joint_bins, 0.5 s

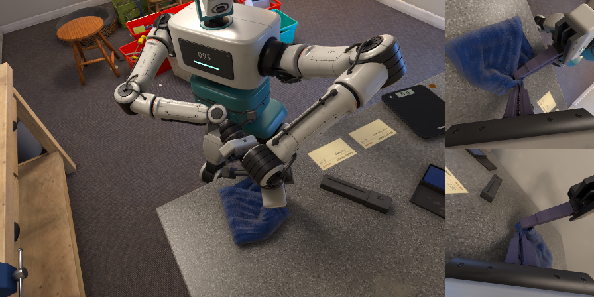R joints 77 -10 -97 98 -160 46 29, 349 339 34, 34 84 -42, 83 -6 56, 6. L joints -36 128 27 98 131 -94 -33, 345 370 62, -42 -4 -91, -74 -56 37, 4. Torso joints 356. Camera 743 556 741, -48 -44 -75, -57 81 -11

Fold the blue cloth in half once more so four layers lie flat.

128 128 128 128 128 128 128 14 128 128 128 128 128 128 128 37 128
